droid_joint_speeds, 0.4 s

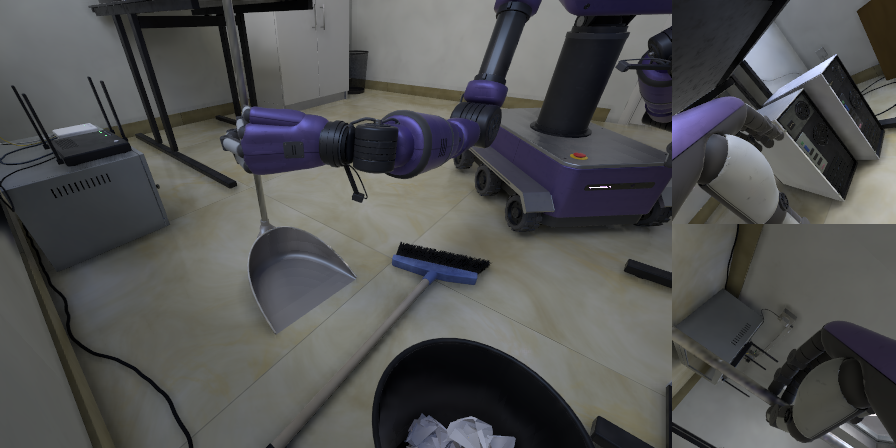R joints 42 13 46 82 -87 -66 -13, 419 -1106 418, -87 -49 -1, 49 -87 -1, 14, tips 27 59 218, 42 99 219, 11 99 219, -17 76 98, -39 74 89. L joints 19 0 -62 130 123 83 -137, 563 -38 384, 42 0 -91, -91 0 -42, 168, tips 26 18 216, 37 -182 218, 7 -183 219, -22 -184 213, -49 -181 180. Torso joints 25. Camera 1179 -926 656, -83 3 -55, 5 100 -2

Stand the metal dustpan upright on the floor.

[0.00, 0.00, 0.00, 0.00, 0.00, 0.00, 0.00, 0.81, -0.001, -0.030, 0.001, 0.000, 0.034, 0.000, 0.001, 0.033, 0.001, 0.003, -0.009, 0.016, -0.002, -0.007, 0.012, 0.00, 0.00, 0.00, 0.00, 0.00, 0.00, 0.00, 0.00, 0.000, 0.000, 0.000, 0.000, 0.000, 0.000, 0.000, 0.000, 0.000, 0.000, 0.000, 0.000, 0.000, 0.000, 0.000, 0.000]
